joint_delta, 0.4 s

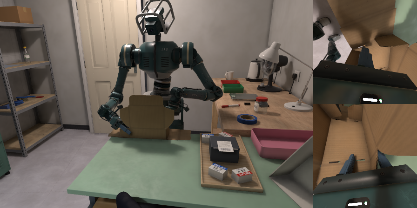R joints 15 13 -11 82 71 -75 81, 485 -85 869, 19 83 -52, 93 1 36, 61. L joints 22 35 -46 116 40 -85 115, 395 119 877, 21 -23 -95, 86 -42 29, 0. Torso joints 483. Base. Camera 1531 297 1393, -93 -20 -31, -20 98 -3

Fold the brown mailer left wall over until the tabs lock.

R497500496495491505490500 L310651683547611731532514 B500500500
